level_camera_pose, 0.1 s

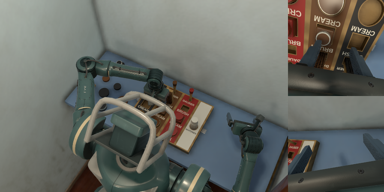R 349 1242 647, 4 54 84, 97 19 -18, 110. L -25 1283 774, 0 100 1, -87 0 50, 61. Base. Camera 1369, -6 84 53, 100 7 0
R587810412504554584597519482110 L494821443500600501413500550061 B500500500

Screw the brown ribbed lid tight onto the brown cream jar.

L484821451500600500412500547061
